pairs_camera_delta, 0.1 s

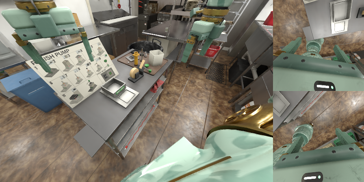R 248 -152 392, 0 69 73, 86 -37 35, 110. L -202 -89 277, 0 69 73, 86 -37 35, 110. Base. Head -30 47. Camera 478, 0 -69 -73

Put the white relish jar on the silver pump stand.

R: position x=+0 y=+0 z=-1 rotation rx=+0.1 ry=+0.0 rz=+0.0 | L: position x=+0 y=+0 z=+0 | base forward=-3 left=-32 turn_left=+2.8
